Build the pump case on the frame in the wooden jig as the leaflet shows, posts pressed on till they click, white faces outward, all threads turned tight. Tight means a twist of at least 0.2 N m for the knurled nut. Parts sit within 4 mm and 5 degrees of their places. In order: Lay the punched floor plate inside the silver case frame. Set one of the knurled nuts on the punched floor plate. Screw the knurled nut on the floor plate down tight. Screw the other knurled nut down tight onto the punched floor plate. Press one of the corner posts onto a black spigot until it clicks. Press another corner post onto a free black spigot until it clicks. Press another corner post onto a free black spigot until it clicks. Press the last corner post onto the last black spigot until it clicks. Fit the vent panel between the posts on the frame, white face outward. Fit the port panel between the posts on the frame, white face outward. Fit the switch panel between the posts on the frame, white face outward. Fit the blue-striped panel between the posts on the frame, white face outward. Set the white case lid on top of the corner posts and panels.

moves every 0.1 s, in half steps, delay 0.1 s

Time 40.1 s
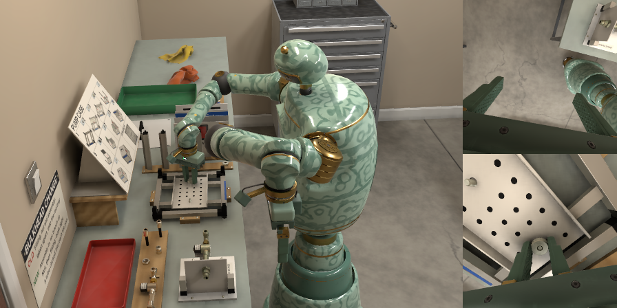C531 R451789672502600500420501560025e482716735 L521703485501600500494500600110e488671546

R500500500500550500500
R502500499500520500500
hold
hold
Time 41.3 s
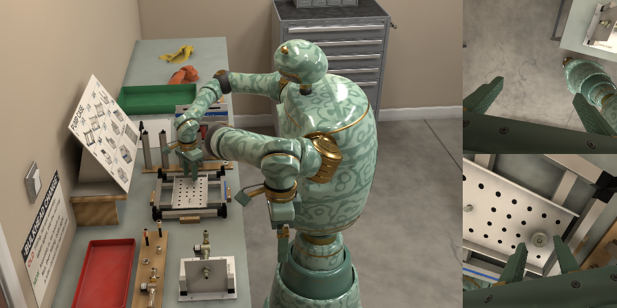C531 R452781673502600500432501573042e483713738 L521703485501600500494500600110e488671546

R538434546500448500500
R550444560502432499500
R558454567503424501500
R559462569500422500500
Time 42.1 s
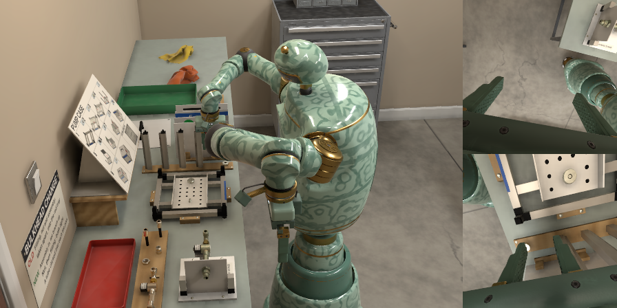C531 R473768699500600500402500481042e509702761 L521703485501600500494500600110e488671546

R547566555502438499500
R537568544502448499500
R527558533500462500500
R518542522500474500500
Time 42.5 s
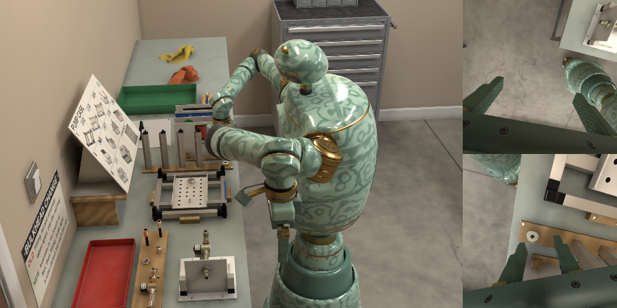C531 R481782708500600500417500445042e520706766 L521703485501600500494500600110e488671546

R511522512500486500500
hold
hold
hold
R501518502
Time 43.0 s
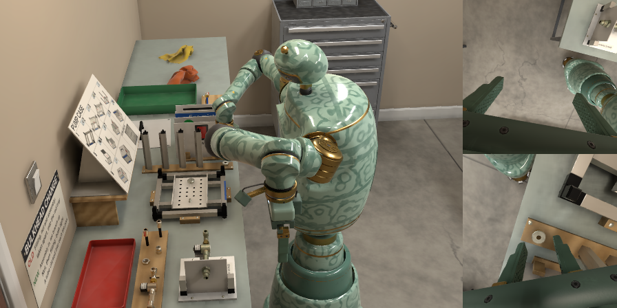C531 R483785710500600500420500440042e522707767 L521703485501600500494500600110e488671546

R502540504
R502548504
R501542502
R500526500500500500500
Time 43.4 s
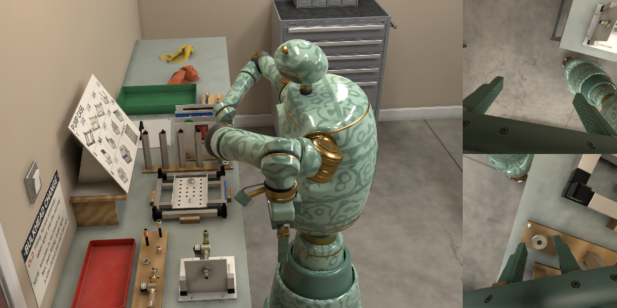C531 R483793710500600500420500440042e520709766 L521703485501600500494500600110e488671546

hold
hold
R501498502500500500460
R501498502500500500460
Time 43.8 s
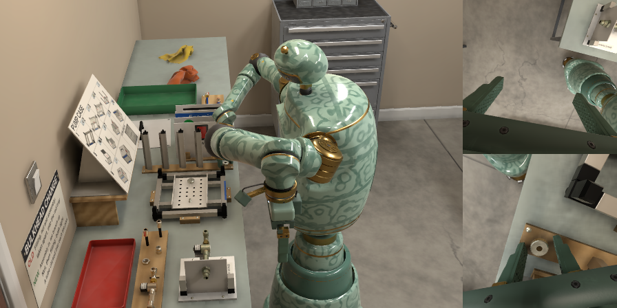C531 R483795710500600500420500440042e519710766 L521703485501600500494500600110e488671546

R500498500500500500460
R502500499500500500490
R502500499500500500490
R502500499500500500490
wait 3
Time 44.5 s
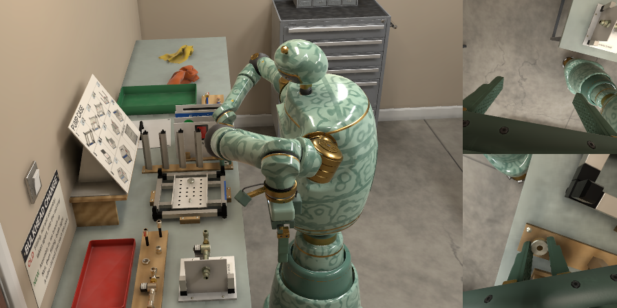C531 R483795710500600500420500440024e519710766 L521703485501600500494500600110e488671546

hold
R500478500
R498454496500498500500
R487438480500488500500
R474436459500478500500e457476482
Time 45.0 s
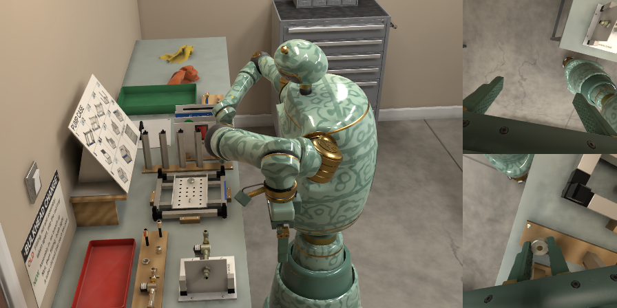C531 R482787709500600500422500437024e520708766 L521703485501600500494500600110e488671546

R460454433500464500500e423478466
R446474415500454500500
R443486405500448500500
R443486404500446500500
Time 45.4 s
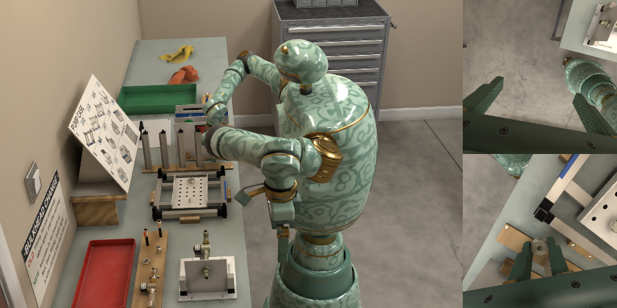C531 R472780692500600500445500416024e500704756 L521703485501600500494500600110e488671546

R443486404500446500500
R443486405498448501500
R447486404499448503500
R451486399499448503500
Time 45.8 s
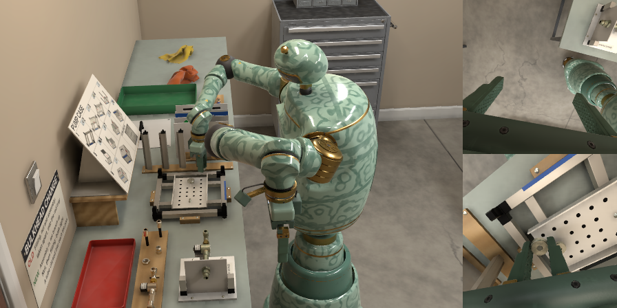C531 R460778672500600500481500402024e483702738 L521703485501600500494500600110e488671546

R465486394498448501500
R476488395498448501500
R486496404499454503500
R492506416498462501500
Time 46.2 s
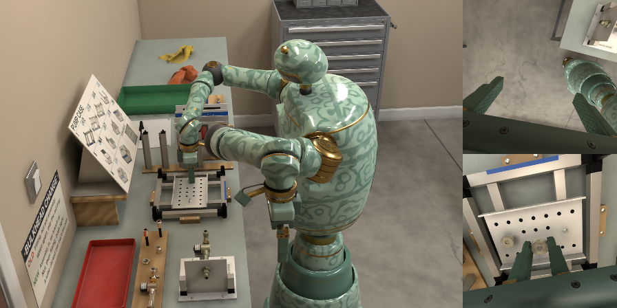C531 R453776650500600500518500402024e473700718 L521703485501600500494500600110e488671546

R495524444498474501500
R499534471500486500500
R501526493
hold
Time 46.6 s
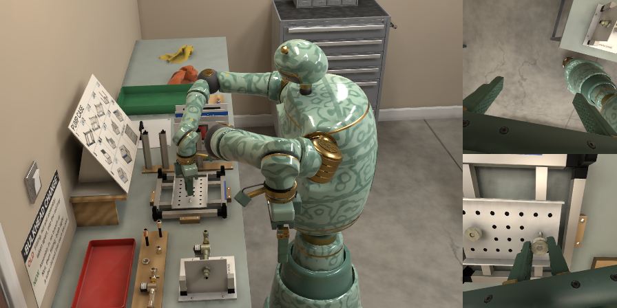C531 R453781642500600500531500405024e470703709 L521703485501600500494500600110e488671546

hold
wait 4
R499500503
hold
hold
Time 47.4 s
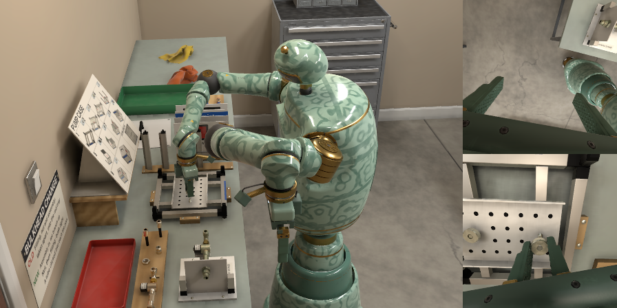C531 R453781643500600500530500405024e470703710 L521703485501600500494500600110e488671546

hold
R502500499
R502506499
R502510499498500501500
R500512500
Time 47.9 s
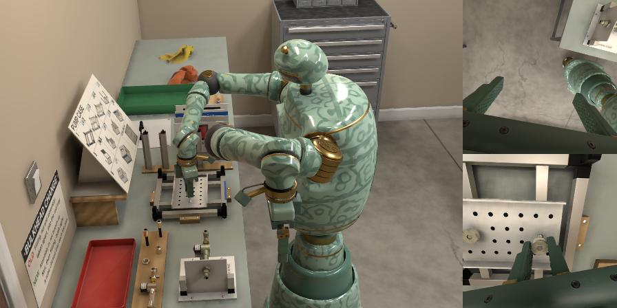C531 R453783642500600499530499405024e470704710 L521703485501600500494500600110e488671546

R500510500
R502510499
R502510499
R500512500
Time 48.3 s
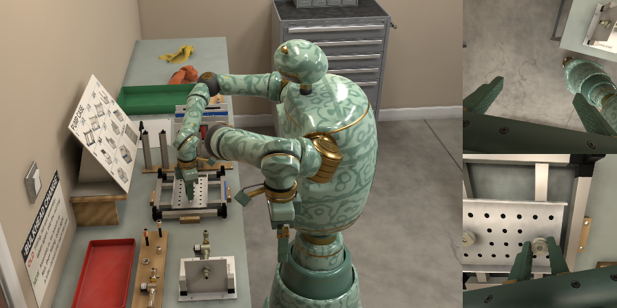C531 R453785642500600499530499405024e470706709 L521703485501600500494500600110e488671546

R500510500
R500510500
R500510500
R502510499
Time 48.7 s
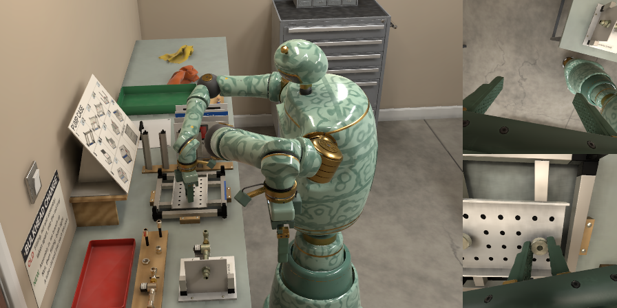C531 R453788642500600499530499405024e470707709 L521703485501600500494500600110e488671546

R502506499
hold
R500498500
hold
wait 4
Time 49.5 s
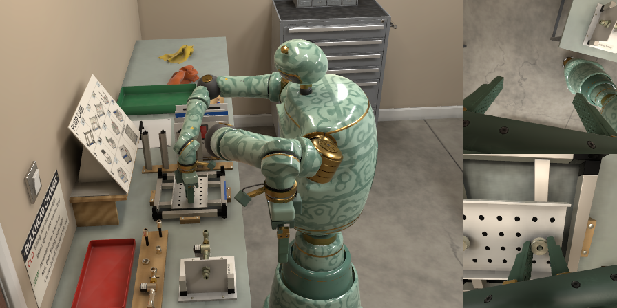C531 R453788642500600499530499405024e470708709 L521703485501600500494500600110e488671546

R500500500500546500500
R500500500497594499500
R500500500497614499500
R500500500497614499500
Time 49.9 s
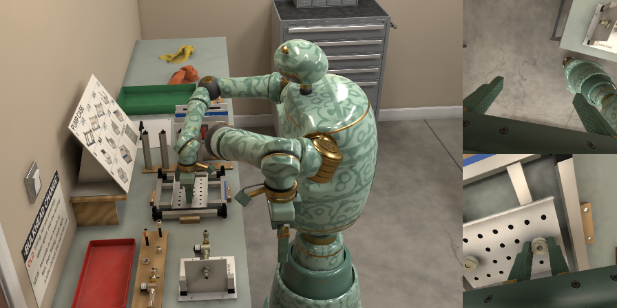C531 R453788642500600499478499402024e471710710 L521703485501600500494500600110e488671546

R500500500497616499500
R499500498496616497500
R499500498497614499500
R500500500497608499510e507534510
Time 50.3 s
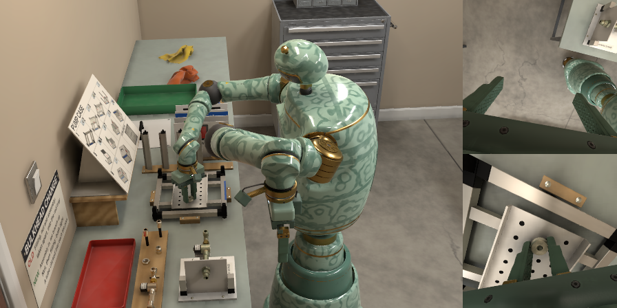C531 R453788642500600500413500451024e472715711 L521703485501600500494500600110e488671546

R496502505497570499505
R494506505498526501500
R498504488
R503502467
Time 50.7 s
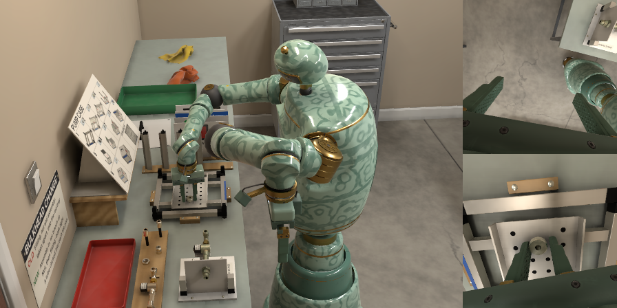C531 R452789642500600499402500481029e472719711 L521703485501600500494500600110e488671546

R509500470
R511500492
R504500529
R495500555
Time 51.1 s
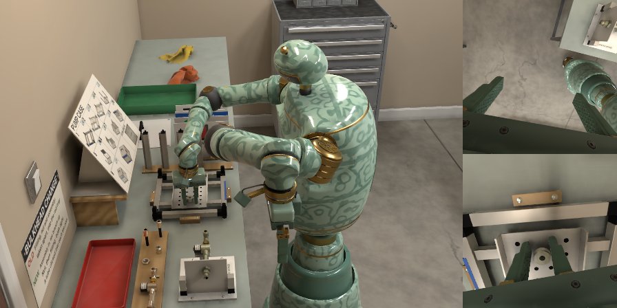C531 R454789640499600499402499480029e472719710 L521703485501600500494500600110e488671546

R487500543
R485498510
R495498469
R510498445
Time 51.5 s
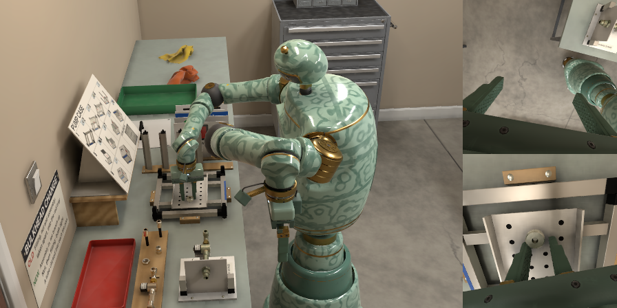C531 R452789644500600499402500480030e473719712 L521703486501600500494500600110e488671546

R512498455
R513498486
R506500529
R495500555
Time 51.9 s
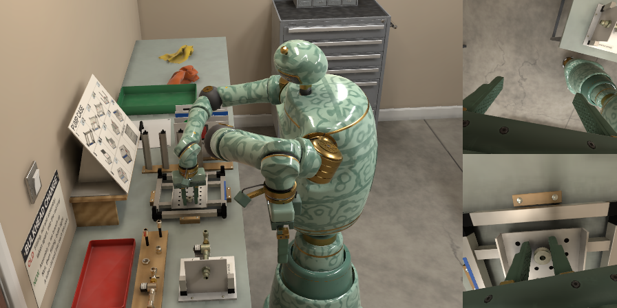C531 R454789640499600499402499480029e472719710 L521703485501600500494500600110e488671546

R487500543
R487498514
R496498471
R510498445
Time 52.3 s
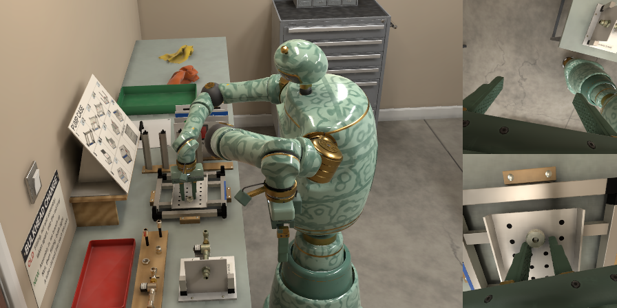C531 R452789644500600499402500480030e472718712 L521703486501600500494500600110e488671546

R512498455
R513498486
R507500530
R495500555
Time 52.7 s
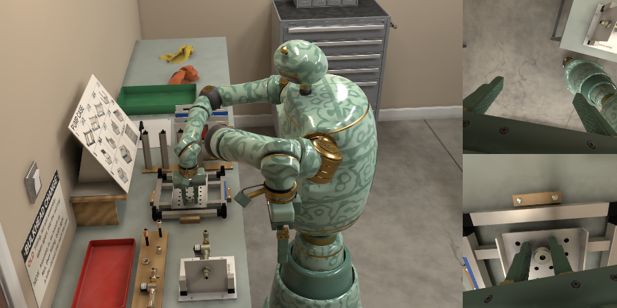C531 R454789640499600499402499480029e472718710 L521703485501600500494500600110e488671546

R487500543
R486500512
R496498471
R510498445
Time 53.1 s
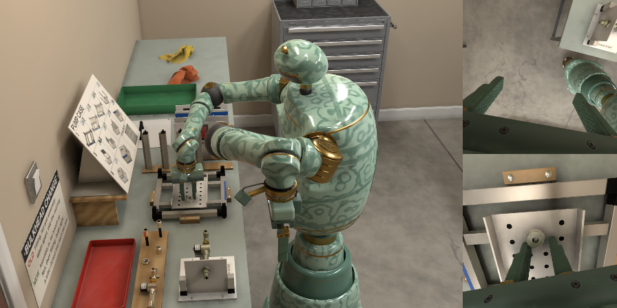C531 R452789644500600499402500480030e472718712 L521703486501600500494500600110e488671546

R513498457
R514498488
R506500529
R495500555e512502548
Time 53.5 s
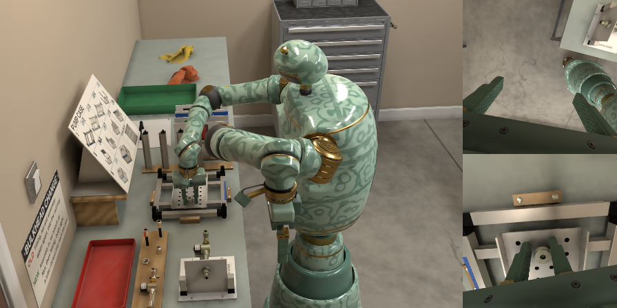C531 R454789640499600499402499480029e472718710 L521703485501600500494500600110e488671546

R487500543e510504536
R486500512
R496498471
R508498446
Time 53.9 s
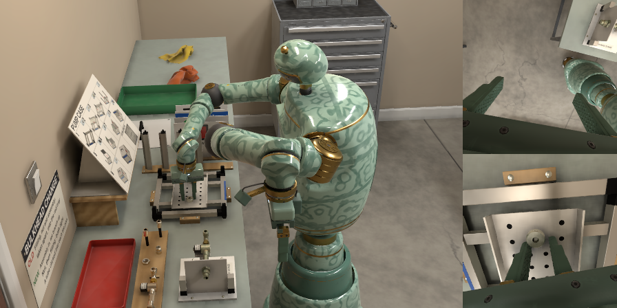C531 R452789644500600499402500480029e473719712 L521703486501600500494500600110e488671546

R512498462
R511498494
R502500517
R495500521
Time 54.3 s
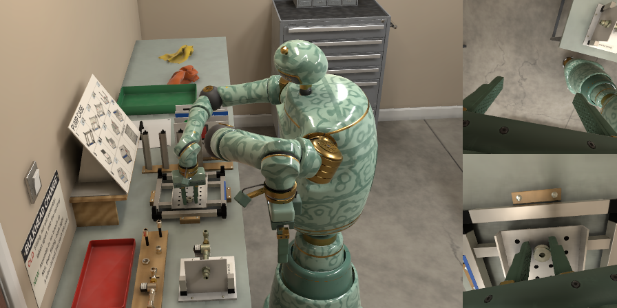C531 R453789641500600499402499480029e472719710 L521703485501600500494500600110e488671546

R496500514
hold
R500498500
hold
R501498497
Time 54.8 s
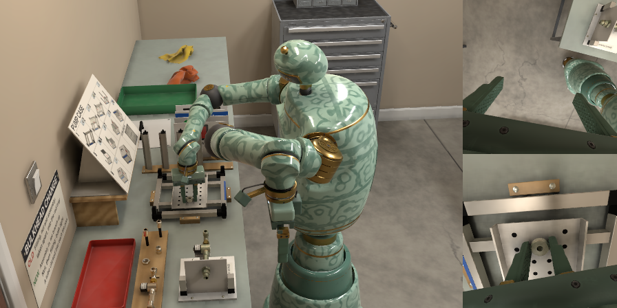C531 R453789642500600499402499480029e472719711 L521703485501600500494500600110e488671546

R501500484
R500498470
R508498477
R512498498
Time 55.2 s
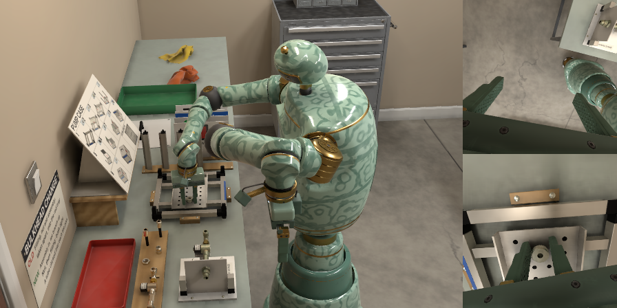C531 R453789638500600499402499480029e471719708 L521703485501600500494500600110e488671546

R506500533
R493500556
R487500543
R487500514
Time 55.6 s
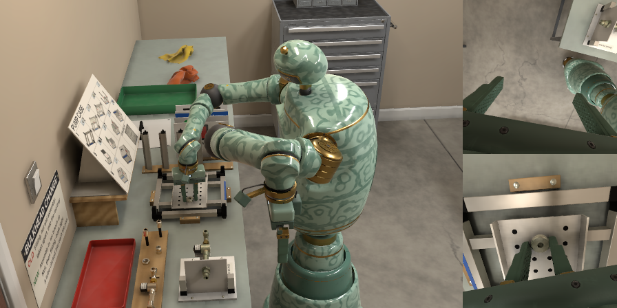C531 R452789645499600499402499480029e473718714 L521703485501600500494500600110e488671546

R496498471
R508498446
R513498457
R514498488
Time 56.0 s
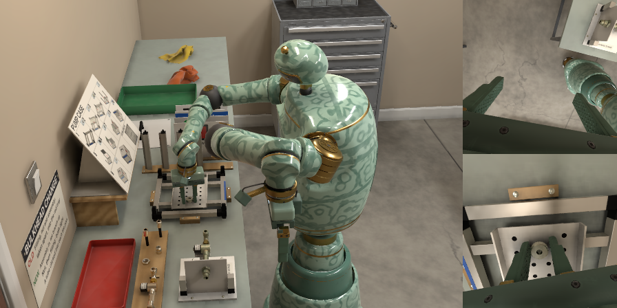C531 R453789639500600499402500480029e471719708 L521703485501600500494500600110e488671546

R506500529
R494500553
R488500545
R487498514
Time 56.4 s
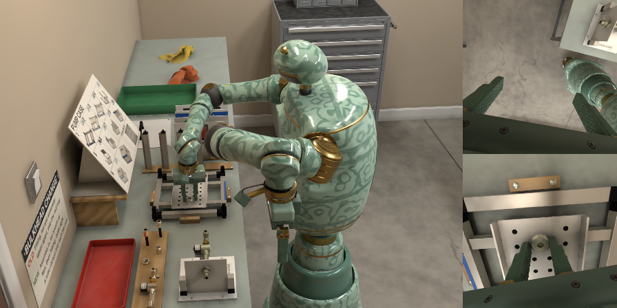C531 R452789646499600499402499480029e473718714 L521703485501600500494500600110e488671546

R496498471
R509498443
R515498456
R514498488
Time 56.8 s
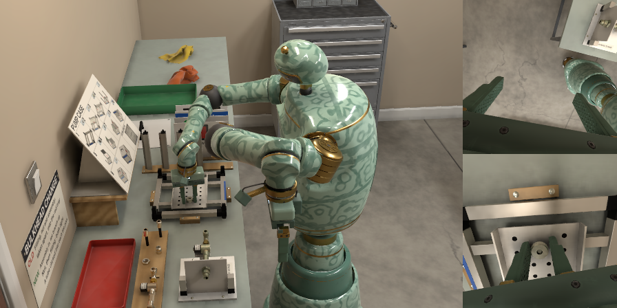C531 R453789638500600499402500480029e471718708 L521703485501600500494500600110e488671546

R505500531
R493500556
R487500543
R486500512
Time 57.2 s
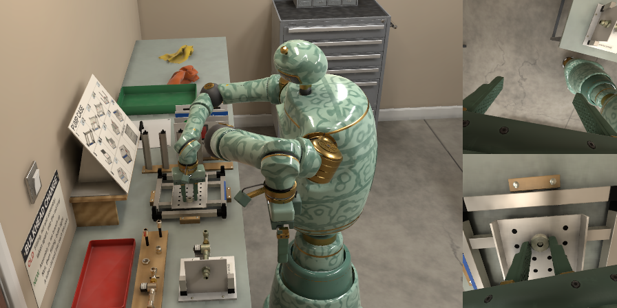C531 R452789646499600499402499480029e473718714 L521703485501600500494500600110e488671546

R496500471
R510498445
R515498456e496512466
R513498486
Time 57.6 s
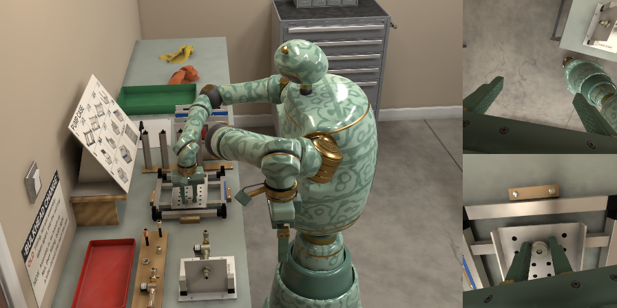C531 R453789638500600499402500480029e472719708 L521703485501600500494500600110e488671546

R506500529
R495500555
R488500545
R487500514
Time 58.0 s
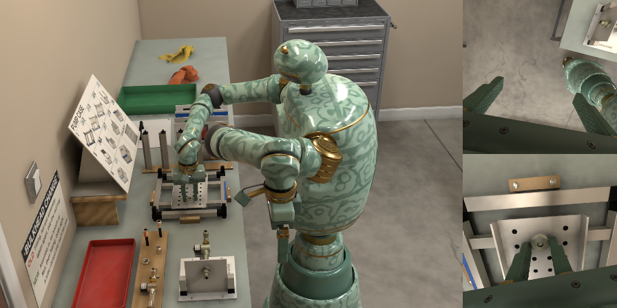C531 R452789646500600499402499480029e473719714 L521703485501600500494500600110e488671546

R496498471
R509498443
R515498456
R514498488
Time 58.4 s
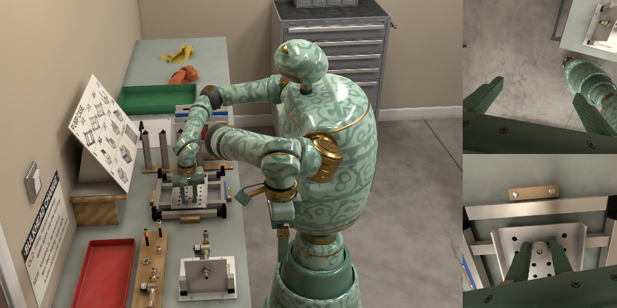C531 R453789638500600499402500480029e472719708 L521703485501600500494500600110e488671546

R505500531
R493500556
R488500545
R487500514
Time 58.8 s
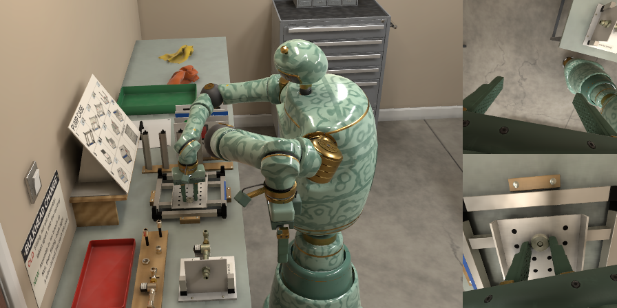C531 R452789646500600499402499480029e473718714 L521703485501600500494500600110e488671546

R494498476
R506498456
R506498472
R504498500
